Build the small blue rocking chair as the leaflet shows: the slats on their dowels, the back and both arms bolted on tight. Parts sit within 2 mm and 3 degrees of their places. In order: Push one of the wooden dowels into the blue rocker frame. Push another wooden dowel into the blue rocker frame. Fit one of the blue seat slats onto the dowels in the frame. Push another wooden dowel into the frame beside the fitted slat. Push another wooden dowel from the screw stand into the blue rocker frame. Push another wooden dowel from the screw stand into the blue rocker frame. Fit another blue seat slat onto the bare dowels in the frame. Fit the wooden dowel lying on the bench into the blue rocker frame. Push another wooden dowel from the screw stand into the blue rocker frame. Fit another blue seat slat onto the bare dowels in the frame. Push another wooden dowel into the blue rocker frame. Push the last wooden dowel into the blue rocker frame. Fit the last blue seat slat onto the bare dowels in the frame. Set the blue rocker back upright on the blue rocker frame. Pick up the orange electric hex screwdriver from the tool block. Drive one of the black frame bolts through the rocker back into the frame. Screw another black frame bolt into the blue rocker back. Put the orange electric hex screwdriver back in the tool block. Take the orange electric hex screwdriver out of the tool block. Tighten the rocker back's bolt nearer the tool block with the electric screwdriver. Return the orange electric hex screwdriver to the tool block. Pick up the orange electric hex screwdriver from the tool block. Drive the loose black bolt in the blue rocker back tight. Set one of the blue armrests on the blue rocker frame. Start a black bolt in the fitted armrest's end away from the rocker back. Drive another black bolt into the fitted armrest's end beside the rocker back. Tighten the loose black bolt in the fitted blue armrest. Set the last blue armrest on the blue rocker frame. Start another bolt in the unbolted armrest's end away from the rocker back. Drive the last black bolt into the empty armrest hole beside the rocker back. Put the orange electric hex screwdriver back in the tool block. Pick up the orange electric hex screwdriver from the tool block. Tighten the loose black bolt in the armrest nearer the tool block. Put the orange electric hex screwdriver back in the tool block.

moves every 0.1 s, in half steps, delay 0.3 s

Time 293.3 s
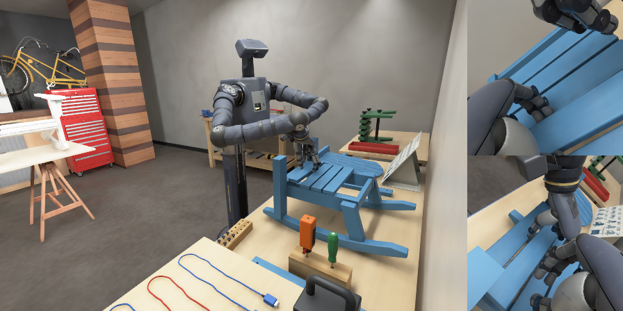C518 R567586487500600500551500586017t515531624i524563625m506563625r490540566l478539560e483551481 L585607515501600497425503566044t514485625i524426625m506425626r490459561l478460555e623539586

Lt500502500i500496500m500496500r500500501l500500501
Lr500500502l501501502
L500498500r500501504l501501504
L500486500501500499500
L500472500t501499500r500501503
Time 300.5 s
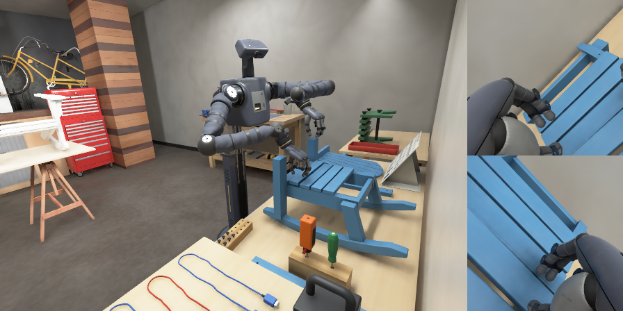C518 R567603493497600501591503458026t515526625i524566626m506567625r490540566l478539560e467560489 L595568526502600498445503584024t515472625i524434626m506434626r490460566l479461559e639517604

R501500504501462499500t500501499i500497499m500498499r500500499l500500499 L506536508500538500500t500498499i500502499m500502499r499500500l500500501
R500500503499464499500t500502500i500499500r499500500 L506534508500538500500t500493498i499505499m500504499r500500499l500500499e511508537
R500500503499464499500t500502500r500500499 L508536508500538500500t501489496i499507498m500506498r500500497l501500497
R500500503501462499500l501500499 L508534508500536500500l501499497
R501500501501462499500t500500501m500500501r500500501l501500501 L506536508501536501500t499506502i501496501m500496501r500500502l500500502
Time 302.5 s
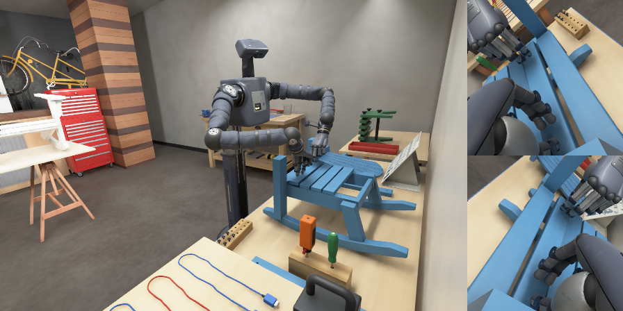C518 R568603496500600500565500576017t515531624i524562626m506563626r490540566l479539560e477554483 L601603534500600500565500576017t515469624i524438625m506437625r490460566l478461560e644528620

R500524500 L499528501
R499530499499500501500 L500536503
R500536497t500501500i500503500 L501546501
R500542494 L503552500t500499501e496522499
Ri500504501 L503554500
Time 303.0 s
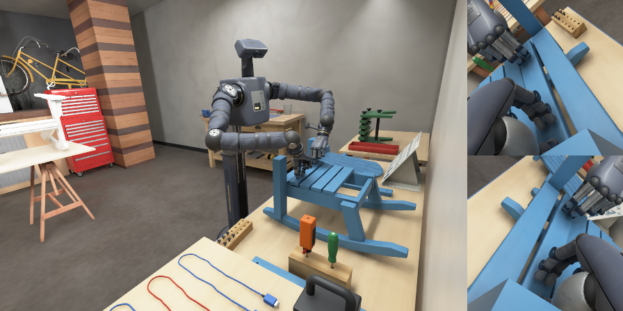C518 R568607497501600500565499576016t515530624i523560625m506561625r490540566l479539560e477556484 L600605534500600499565500576017t515469624i524438625m506437625r490460566l478461560e643529619

R504534490t500501500i500505501 L504548499
R507514487t499502500i500503501m500501501r500500499l500500499 L507528496t497497499i500502499m500503499
R508490486r500500498 L507504496t498489497i499506498m500506497r500500497l501500498
R506470489l500500498e496480490 L506484497t499484495i499509498m500508497
R500458497i500501501 L499470499t501486496i499506498r500500497l501499497
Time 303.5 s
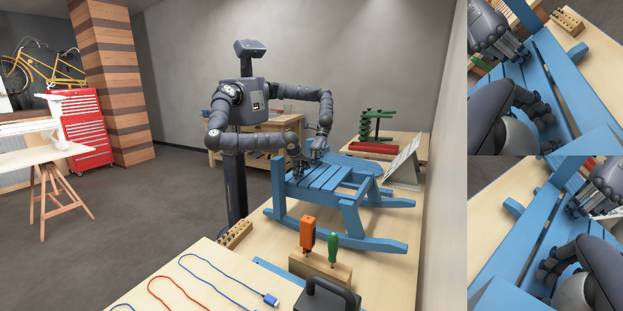C518 R567608497501600499565500576016t516530624i523561624m506561624r490540566l479539559e477556484 L600606534501600500566499576016t518469624i524438625m506438625r490460566l478461560e643529618

R496466504m500501500r500500501l500500501 L496468504t499508503i501495502m500494503r500500502l500500502
Ri500499500r500500502 Lr500500502l500500502
hold
Lr500500501
hold
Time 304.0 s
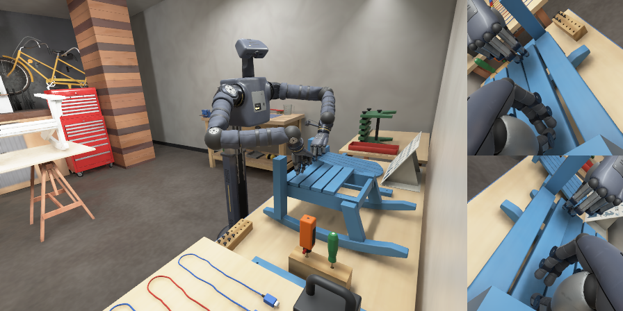C518 R568601496500600500565500576017t515531624i523563626m506563625r490540565l478539559e477553483 L600601534500600500566500575009t515464623i523440625m506439625r490460565l479461559e644527620

Rl501500500
hold
hold
R499500501 L499500501
hold
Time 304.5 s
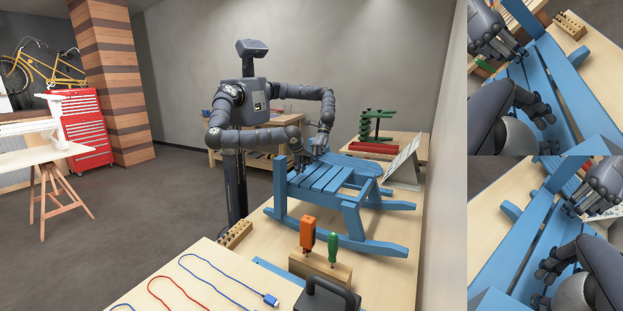C518 R568601496500600500565500576016t515531624i523562625m506563625r490540566l479539559e477553483 L600601534500600500566500575016t515469624i524438626m506437626r490460566l479461559e644527620

hold
R499504501 L499504501
R499510501 L499510501
R500516500 L499518501
R501522499 L500522500
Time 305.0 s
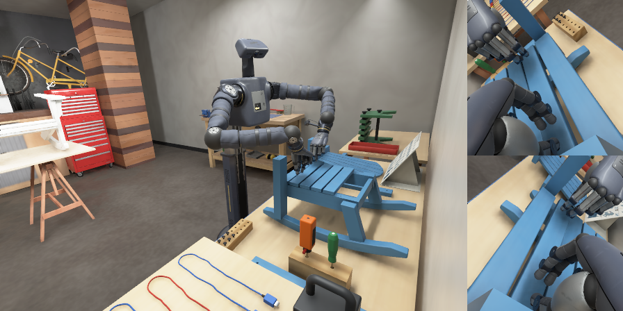C518 R568601496500600500565500576016t515531624i523562625m506563625r490540566l479539559e477553483 L600601534500600500566500575016t515469624i524438626m506437626r490460566l479461559e644527621

R500524500 L500524500
R500524500 L500522500
R500522500 L500526500
R501524501 L500534500
R501530499 L501544501
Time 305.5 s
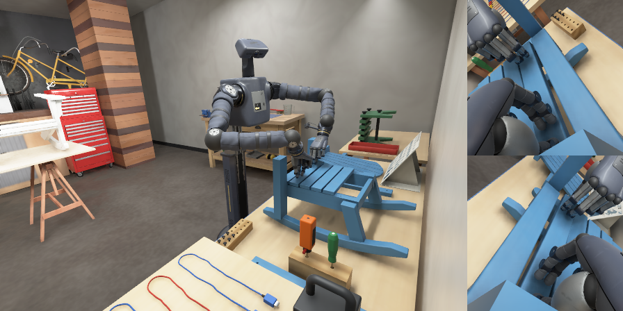C518 R568607496500600500565500576016t515531624i523562625m506563625r490540566l479539559e477555484 L600605534500600500566500576017t515469624i524438626m506437626r490460566l479461559e644529620

R499536496i501502501 L501552501
R501538493i501503501 L503552500501500501500
R504532490m500501501 L504548499
R507512487i501504502 L507526496t496498501
R507488487i500505502m501502502 L508502497t495498501e504494510
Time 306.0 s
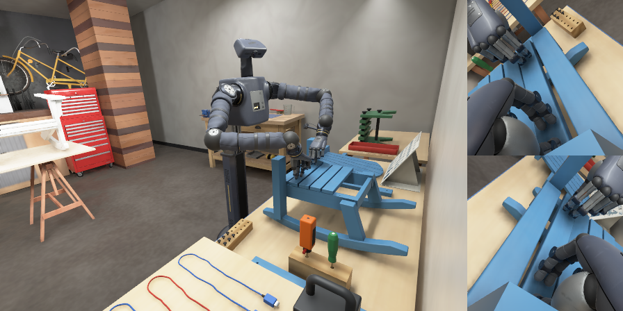C518 R567608498501600499565500576015t516531624i524560624m506561624r490540566l479539559e477556484 L599606534501600500565499576017t518470624i524438626m506437625r490460566l479461559e643530619

R504470490t498500500i500505502 L506484497e506484511
R501458499t499500500i500504501m500500501 L500470500
R497466503i500499499m500499499 L496470504t500501500
Ri500498499 L497484506t501501500
Rt501500500 Lt502501500
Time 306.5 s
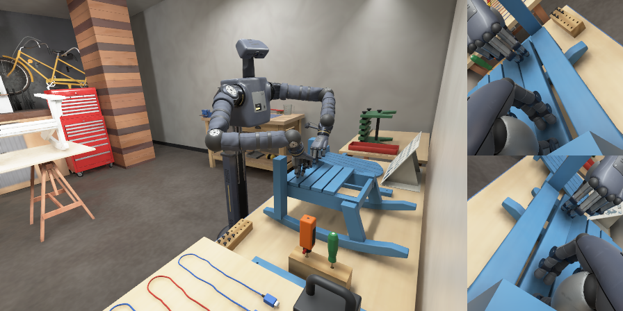C518 R568603496500600500565500576018t515531624i524565626m507563626r490540566l479539559e477554483 L601603533500600501565499576016t513468625i524438626m506437626r490460566l479461559e644527620

Ri500499500
hold
hold
R499504504 L499504501
R500510503 L499510501
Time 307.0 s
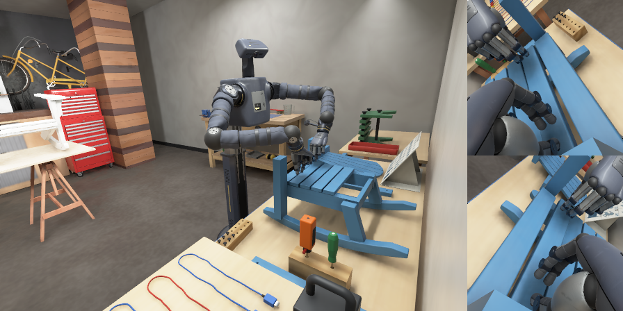C518 R568601496500600500565500576016t515531624i524563625m507562625r490540566l479539559e477553483 L600601534500600500565500576017t515469625i524438626m506437626r490460566l479461559e644526621

R500518500 L500518500
R501522499 L501524499
R500524500 L500524500
R500522500 L499522501
R499522501 L499526501
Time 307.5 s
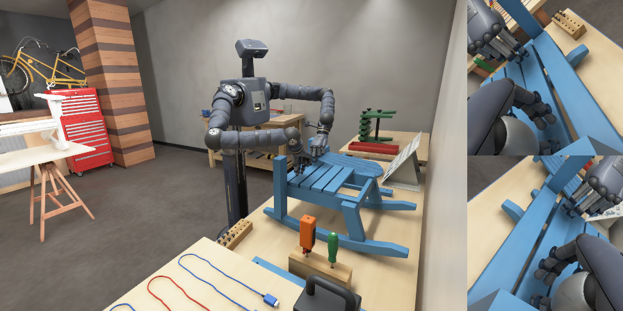C518 R568604496500600500565500576016t515531624i524562625m507562625r490540566l479539559e477554483 L600604534500600500565500576017t515469625i524438626m506437626r490460566l479461559e644528620

R500524500 L500536503
R500530497 L501546501
R500536494i500503501 L501552501t500498500
R503538492m499501501 L503554500
R506532489t499500500i500504501 L504548499t497498500
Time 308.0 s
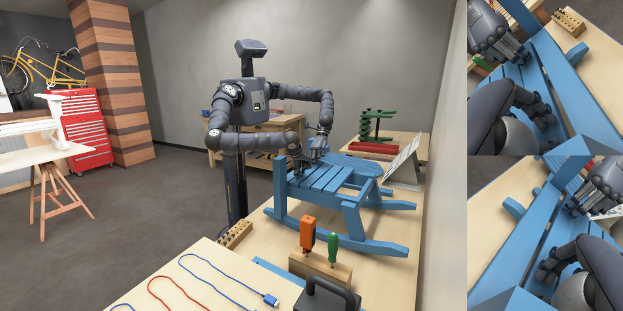C518 R568607497501600500565499576015t515531624i524560624m507562624r490540566l479539559e477556484 L600605534501600499565500576018t516470624i524438626m506437626r490460566l479461559e643530619

R507512487i500505502m499502502 L507526496e500508506
R507488484t497501500m500503502 L507504496t495497500e504492510
R506470489i501505502 L506484497t495498500
R501458499i501504501 L500470500
R496466504t500500501i500499500m500499500 L497468503t500501500
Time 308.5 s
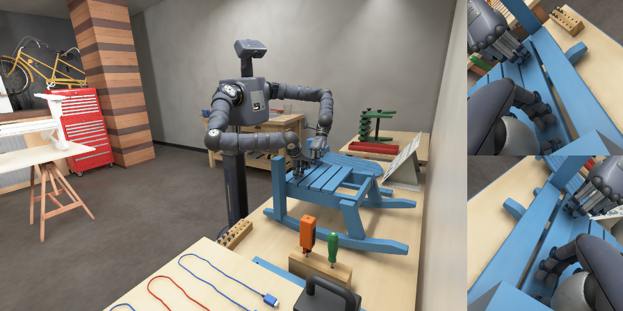C518 R568607496500600500565500576017t515531624i523562625m506562625r490540566l479539559e477556484 L600605534501600501565498576017t515469624i524438626m506437626r490460566l479461559e644528619

Rt501500500i500498499 Lt502501500
hold
hold
hold
hold
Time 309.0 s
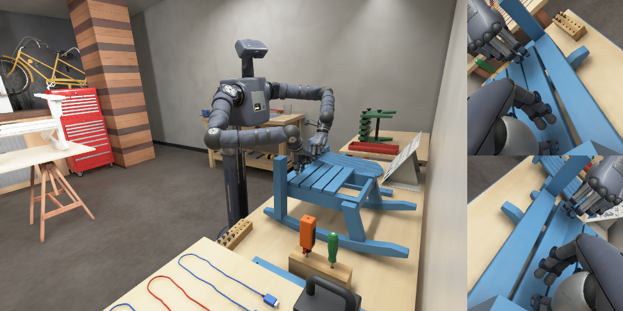C518 R568601497500600500565500576016t515531624i524563625m506562626r490540566l479539559e477554483 L600601534500600500565500576016t514468624i524438626m506437626r490460566l479461559e644526620

L499500504500490500500t500508500i500492500m500492500
L500500503500478500500t500517500i500483500m500484500
L501502501500468500500t500520500i500481500m500481500
L503502500500464500500t500514500
L503502500500462500500
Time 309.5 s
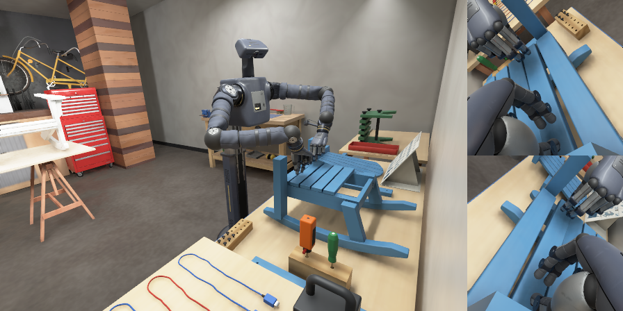C518 R568601496500600500565500576016t515531624i524563625m506562626r490540566l479539559e477554483 L600601534500600500559500580030t515475624i524431626m506430626r490460566l479461559e644525621

L501502501501462501500i500498500
L501502501501462501500
L503500500500462500500
L501502501500462500500
R500500500 L501502501501462499500
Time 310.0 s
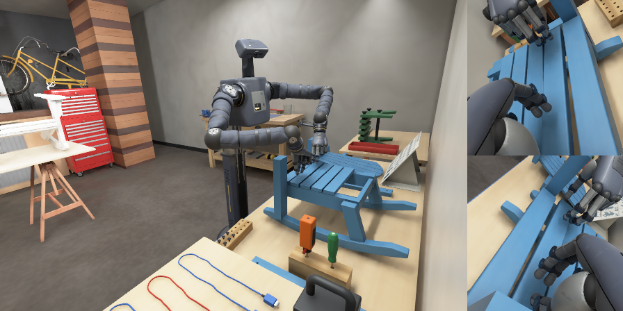C518 R568601496500600500565500576016t515531624i524563625m506562626r490540566l479539559e477554483 L601602534500600501529499596057t515489624i524418626m506417626r490460566l479461559e645526623

L503502500501460499500
L501502501500462500500e493522493
L501502501501462501500
L501502501501462501500
L503502500500462500500
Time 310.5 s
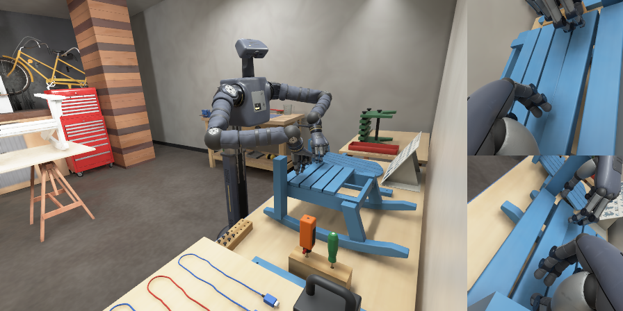C518 R568601496500600500565500576016t515531624i524563625m506562626r490540566l479539559e477554483 L602602535500600501494499600057t515489624i524418626m506417626r490460566l479461559e644534624

L501502501501462499500
L501500501501462499500
L501502501501462501500
L503502500501462501500e490514479
L501502501501464499500
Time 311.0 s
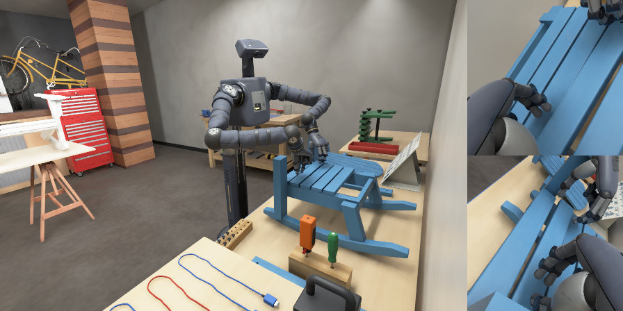C518 R568601496500600500565500576016t515531624i524563625m506562626r490540566l479539559e477554483 L602602535499600502460498592057t515489624i524418626m506417626r490460566l479461559e641540621

L503500503501464499500
L501502501500464500500
L501502501500470500500
L501502501501478499500
L501500501501488499500
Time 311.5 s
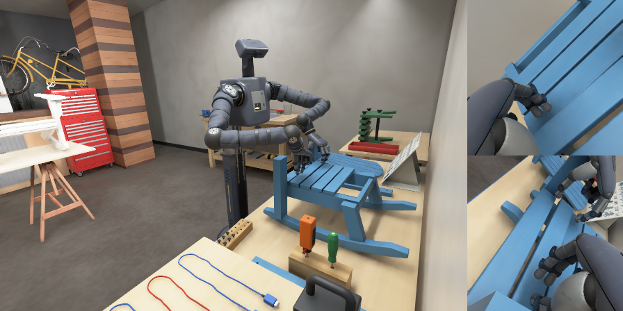C518 R568601496500600500565500576016t515531624i524563625m506562626r490540566l479539559e477553483 L603603535498600502432497573057t515489624i524418626m506417626r490460566l479461559e638544616

L500500500
hold
hold
L500510500
L501520499e499504499
L501526499e497506497
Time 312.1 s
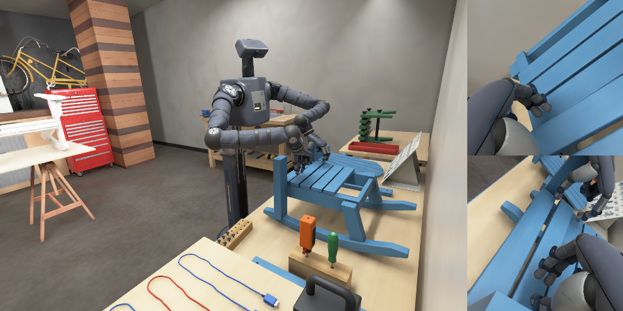C518 R568601496500600500565500576016t515531624i524563625m506562626r490540566l479539559e477553483 L603603535498600502424497565057t515489624i524418626m506417626r490460566l479461559e637546613

L500522500e496506499
L497514503
L493506504
L490504507501500501500
L490504507m500501500
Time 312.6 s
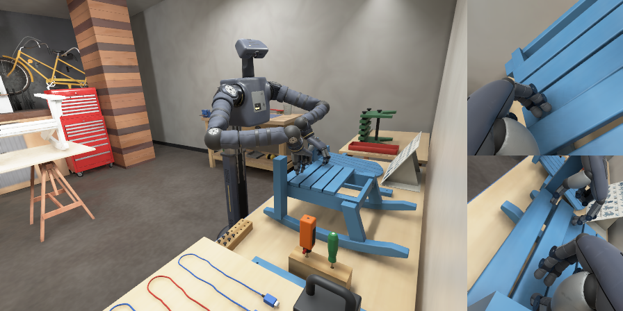C518 R568601496500600500565500576016t515531624i524563625m506562626r490540566l479539559e477553483 L603607535498600502424497566057t515489624i524418626m506417625r490460566l479461559e636547613

L492504508m500502500
L489504511
L487504513m500503500
L486504514
L486504514i499503500m500504500
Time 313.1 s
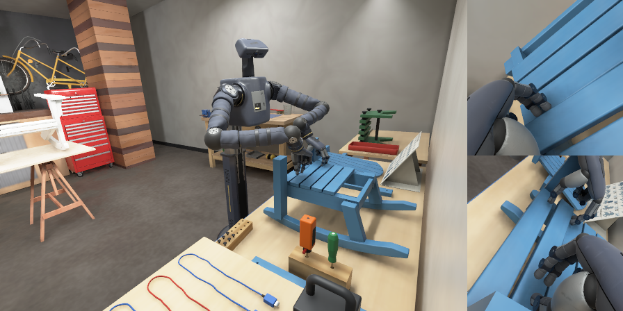C518 R568601496500600500565500576016t515531624i524563625m506562626r490540566l479539559e477553483 L602607536498600502424497565059t515489624i524416626m506415625r490460566l479461559e636548613

L487504513i499505500m500506500
Lm500507499
Li500507499m500508499
L497492506m500508499
L501482501i500507499m500509499
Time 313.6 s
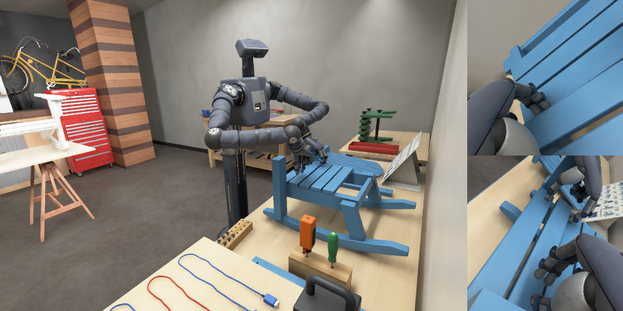C518 R568601496500600500565500576016t515531624i524563625m506562626r490540566l479539559e477553483 L600607537498600502424498565061t515489624i524413626m506413626r490460566l479461559e636548613

L504474499i499507500
L506476497
L504484499i500498501m500499501
Li500496501m500496501
L501498499m500495501
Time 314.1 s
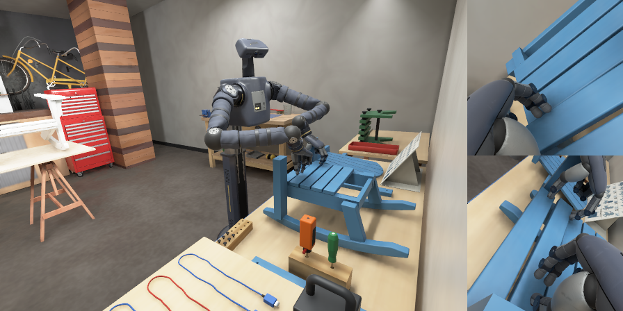C518 R568601496500600500565500576016t515531624i524563625m506562626r490540566l479539559e477553483 L601604537498600503425496565053t515489624i523421625m506422624r490460566l479461559e636547613

Li500498500
hold
L499500501
L503502497
L511504491
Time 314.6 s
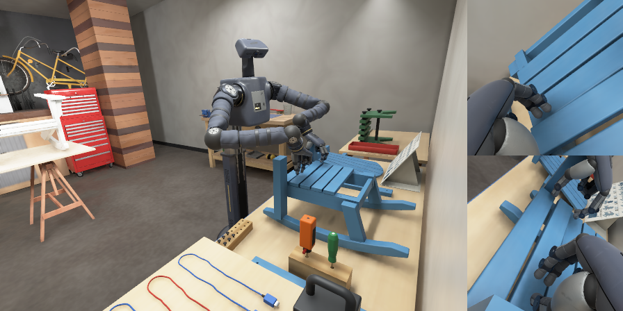C518 R568601496500600500565500576016t515531624i524563625m506562626r490540566l479539559e477553483 L601602537498600502424497565057t515489624i523418626m506417626r490460566l479461559e637546613

L513502490
hold
hold
hold
L500510500e500500497
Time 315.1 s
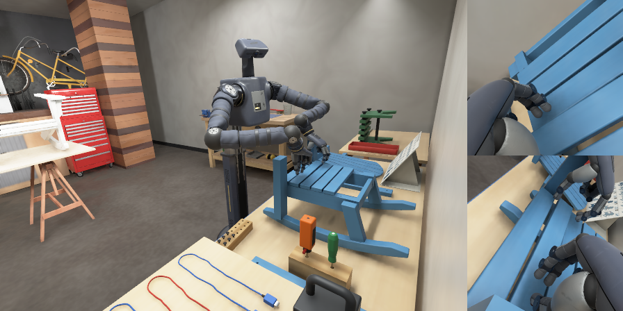C518 R568601496500600500565500576016t515531624i524563625m506562626r490540566l479539559e477553483 L603603535498600502424497565057t515489624i523417626m506417626r490460566l479461559e637546613

L500520500e499504499
L500524500e497508500
L499522501
L496514504
L492504506
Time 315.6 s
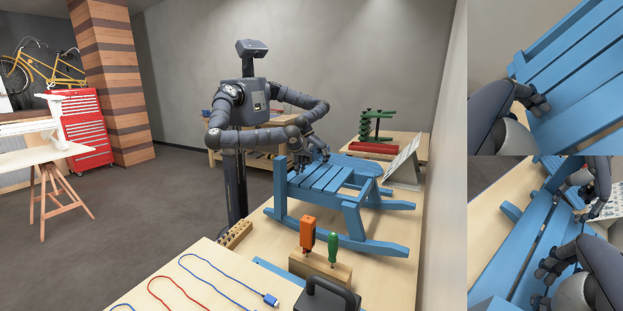C518 R568601496500600500565500576016t515531624i524563625m506562626r490540566l479539559e477554483 L603606535498600502425497566057t515489624i523417626m506417626r490460566l479461559e636547613

L490504507
L492504508
L490504510
L489504511
L486504514
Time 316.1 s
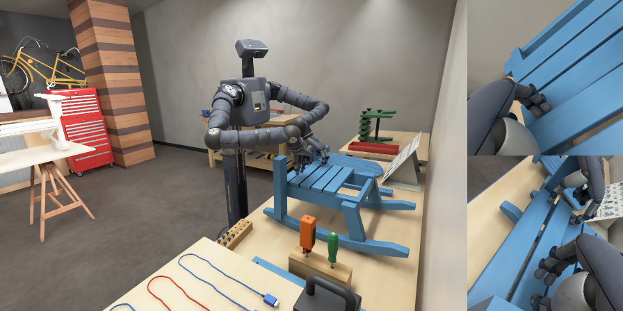C518 R568601496500600500565500576016t515531624i524563625m506562626r490540566l479539559e477554483 L602607536498600502425497566057t515489624i523417626m506416625r490460566l479461559e636548613

L486504514i501501500m500502500
L486504514
L487504513i500503500m500503500
Lm500504500
L494502508i500504500m500505500
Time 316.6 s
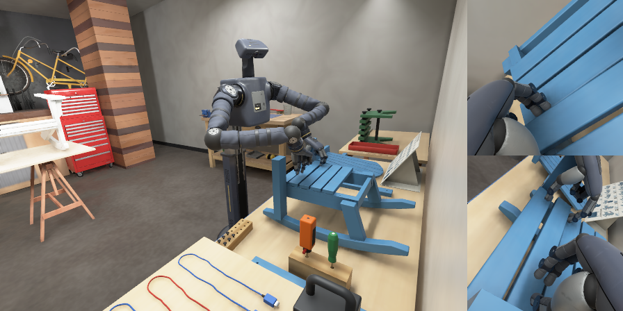C518 R568601496500600500565500576016t515531624i524563625m506562626r490540566l479539559e477554483 L600607538498600502425497566060t515489624i524415625m506415625r490460566l479461559e636549613

L499492504i500505500
L503482500m499506500
L506474497i499506499
L506476497m499505499
L504484499i500499500m500501500
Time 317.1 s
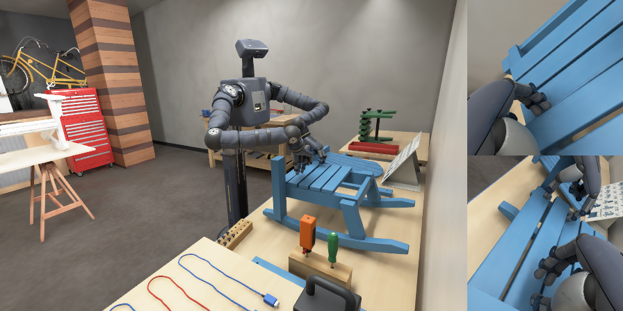C518 R568601496500600500565500576016t515531624i524563625m506562626r490540566l479539559e477554483 L600606538498600503424497565058t515489624i524416625m507416626r490460566l479461559e636548613

Li500497501m501498500
Lm501497500
hold
R504500501 L499500496
R525500506500504500500 L494508480500498500500e491498477
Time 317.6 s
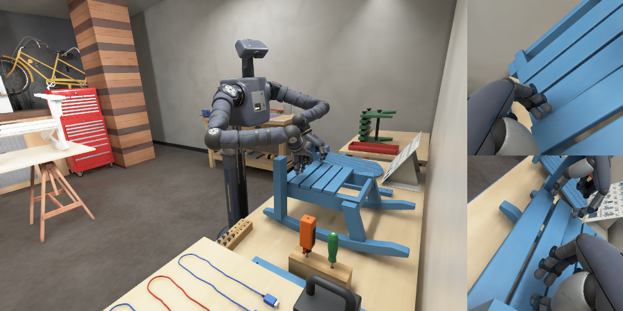C518 R568601496500600500565500576016t515531624i524563625m506562626r490540566l479539559e477554483 L601602537498600502425497566056t515489624i524418626m506418625r490460566l479461559e637547613

R552502507500506500500 L490516462500496500500
R579504511500510500500 L493522467
R596506514500512500500 L497526483
R606504518500512500500e592510510 L500516497
R608504520499512499500
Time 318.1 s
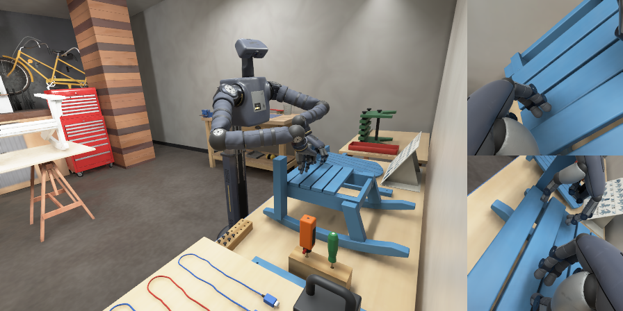C518 R578602497500600500568500573016t515531624i524563625m506562626r490540566l479539559e486556483 L599605531498600502423497564057t515489624i524417626m507417625r490460566l479461559e634548608

R606504518499512499500
R605504517499512499500
R603504515499514499500
R603506515499514499500
R595508515500512500500
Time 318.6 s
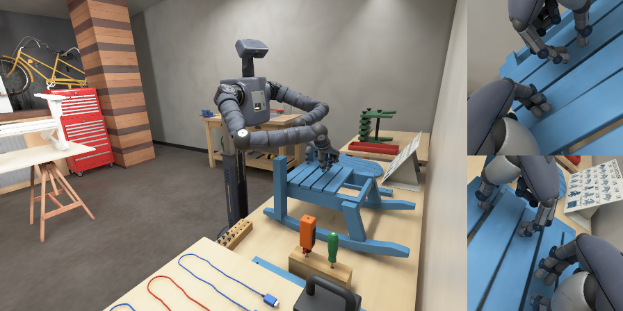C518 R606603502500600500576500565016t515531624i524563625m506562626r490540566l479539559e511558488 L599607531498600502423497564057t515489624i524417626m507417625r490460566l479461559e633549608

R579510514500508500500
R547522507499506499500
R518532501
R501524499
hold
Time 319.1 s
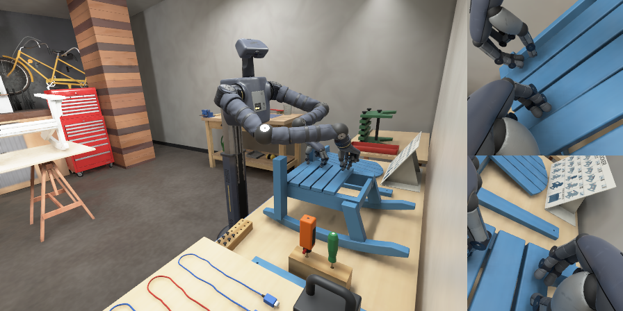C518 R628606506499600500582501558016t515531624i524563625m506562626r490540566l479539559e532556498 L599607531498600502423497564057t515489624i524418626m507417625r490460566l479461559e633549608

hold
Rt499500500m501501500
hold
Rm501502500 L501502499
Rt499500501 L503502497
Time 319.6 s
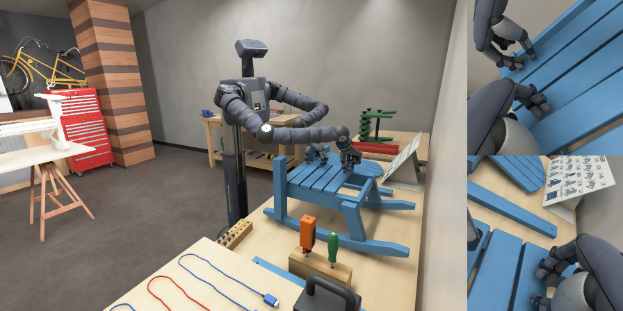C518 R629608505500600499582500557016t515531624i524562625m506562625r490540566l479539559e533556498 L599607531498600502423497564057t515489624i524418626m507417625r490460566l479461559e633549608

hold
L503502497
R499514499m499499500 Li500499500
hold
Rt499500500
R497516497
R497520497
R497526497 Li500498499
R496530499t498500500
R496534499 Li500500499
R496538496 Li500501500
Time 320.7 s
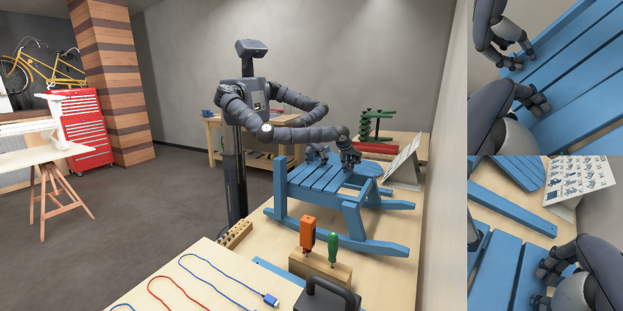C518 R629608505500600499582500557017t516531625i524563625m506562625r490540566l479539559e533556499 L599607531498600502423497564057t515489624i524417626m507417625r490460566l479461559e633549608

R496544496t498500500 Li500501501
R496548496
R496550496 L506504497
L504504499
L503504500
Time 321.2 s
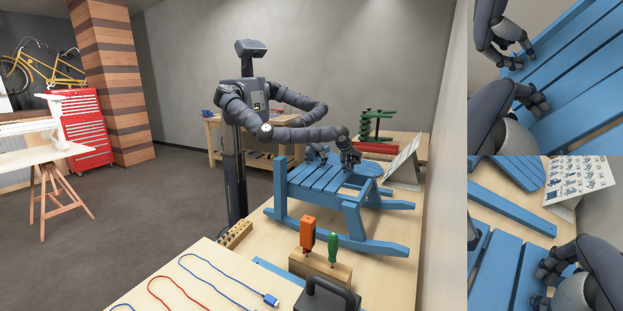C518 R628608506500600499582500557017t515531624i524562625m506562625r490540566l479539559e533556499 L598607531498600502423497564057t515489624i524417625m507417625r490460566l479461559e633549608

L501504499
L500506500
L499506501
L500504503
R493550496i499500501 L500504503m499503500
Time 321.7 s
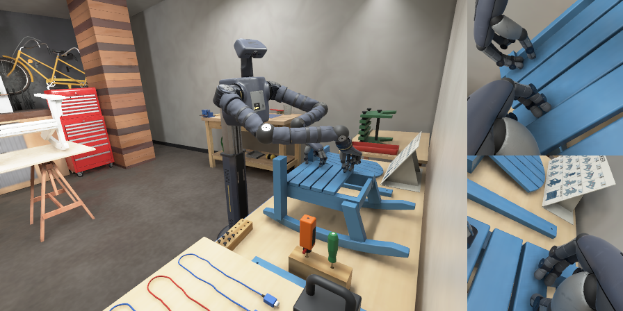C518 R629608506500600499582500557017t515531624i524562625m506562625r490540566l479539559e533556499 L598607532498600502423497564058t515489624i524417626m507416625r490460566l479461559e633549608

Rt499501500r500500499 L499506501i500504499
Rt500501500m500499500l500500499 Li500505499m499506500
Rt500502500i500501500r500501498 Li500507500
R493550493501500501500l500500498 Lm500508500
Li499508500m500509499
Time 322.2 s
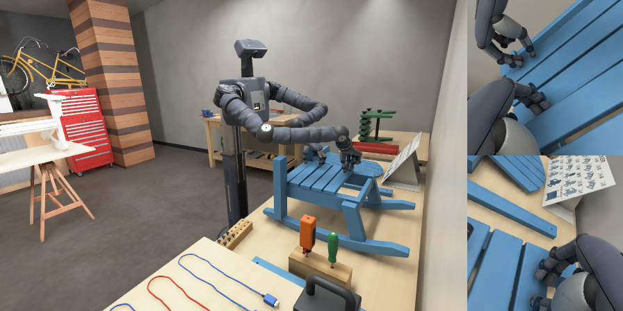C518 R629608506501600499582500557017t515530624i523561625m506562625r490540566l479539559e533556499 L597607533498600501423498564062t515489624i524413625m506413626r490460566l479461559e633550608

Li499509500m500510499
L500506500i499509500
L500504500
L500506500i500502500
L499508501
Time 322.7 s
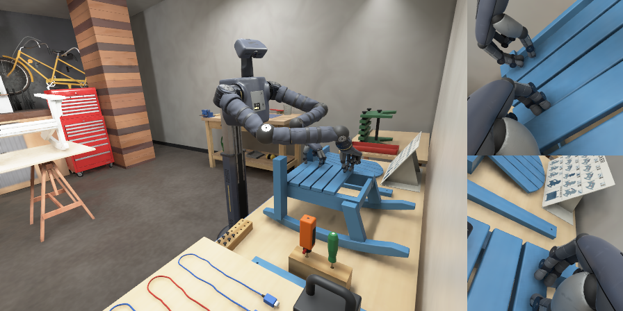C518 R629608505501600499582500557016t515531624i523562625m506561625r490541564l479539557e533556499 L596607533498600502423498564056t515489624i523419625m506417625r490460566l479461559e633550608

Li500502500
L497508503m499507499
hold
hold
Lm499510499
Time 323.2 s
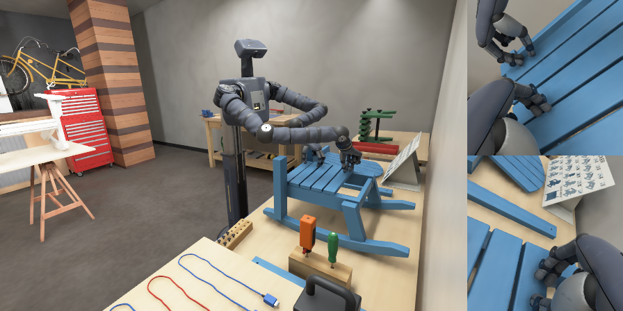C518 R629608505501600499582500557016t515531624i523562625m506561625r490541564l479539557e533556499 L596607534499600501423498564058t515489624i524418626m507415626r490460566l479461559e633550608

hold
Li500504499m499511498
R494542497 L503502500
R494530497 L506490497m500512498
R494516497 L506476497m500512498
R494502497 L506464497i500498500m500505499e510476496
R497490497r500500499 L503468497i500497501m500494501
R497478497i500499500e494488489 Lm500492502
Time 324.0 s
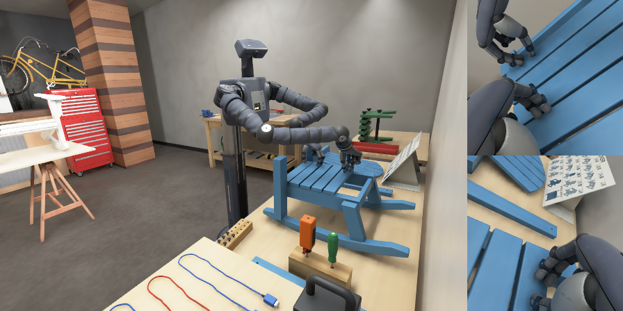C518 R628608505500600499582500557016t515531624i523562625m506561625r490541564l479539557e533557498 L596605534498600502423497564052t515489624i523420625m506425624r490460566l479461559e633549608

R497476500t500499500i501500500m500501500r500500502l500500502
R499486501r500500502
hold
hold
hold
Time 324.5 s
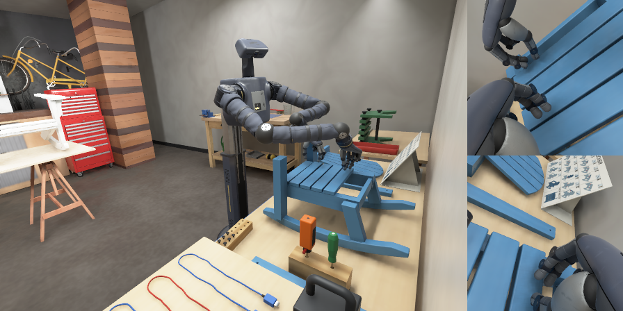C518 R628604505500600500582500557016t515531624i524562625m506562625r490541565l478539559e532555497 L596600533498600502423497564057t515489624i523417626m506418626r490460566l479461559e634546607

Ri499500500 L500500500
hold
L499498501
hold
L499500501
hold
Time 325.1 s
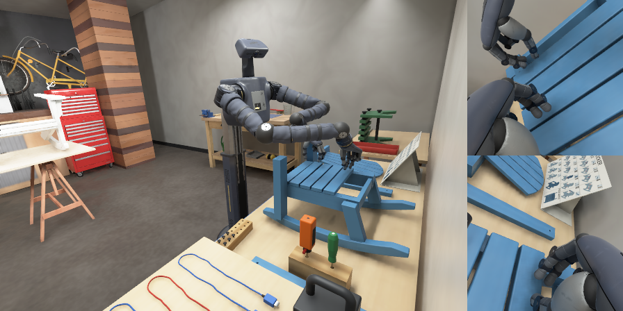C518 R628604505500600500582500557017t515531624i523562625m506562625r490541566l478539559e532555497 L596600533498600502423497564057t515489624i523417626m506418626r490460566l479461559e634546607

hold
R470500496500496500500 L501502501500510500500t500495500i500504500m500505500
R439500490500492500500 L503502500499522501500t500487500i500512500m500512500
R412500483500490500500 L503500500499530501500m500513500
R398500483501488501500 L500500500499536499500t500489500i500513500m500513500
R388500482501486501500 L503502500499538499500t500490500i500508500m500506500
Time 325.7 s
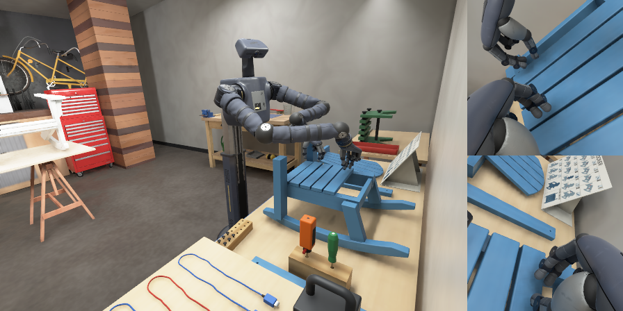C518 R624604504500600500581500559017t515531624i523562625m506562625r490541566l478539559e526556494 L597600534498600502427497568052t515487624i523419626m506420626r490460566l479461559e635545609

R388500482501486501500 L503504500500538500500t500495500i500506500m500506500e517478525
R388500482500486503500 L503502500499538501500t500496500i500505500
R390500480500486503500e404488478 L503502500497538500500t500498499i500503499m500503499
R391500482501486501500e405482482 L501502501499538501500t501488497i499507498m500506497r500499498l500500499
R395500483501486501500 L504502501500538500500t500497499i500502499m500502499r499500500l500501500
